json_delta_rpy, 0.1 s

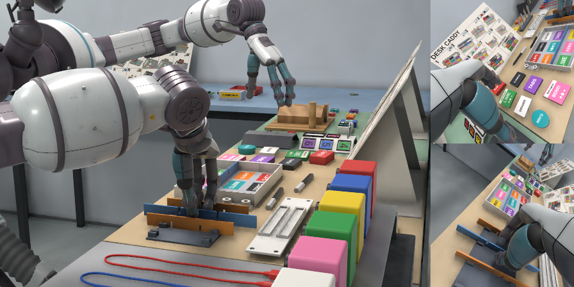R 649 -174 36, 0 0 -100, 2 100 0, 16, tips 21 40 153, 29 76 155, 6 77 155. L 632 389 154, 0 1 -100, -81 59 1, 119, tips 21 14 152, 30 -130 154, 6 -130 154. Base. Camera 1042 -1148 406, -33 91 -23, 94 34 -2

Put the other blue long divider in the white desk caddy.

{"right": {"position": {"x": 0.2, "y": -0.1, "z": -1.4}}}
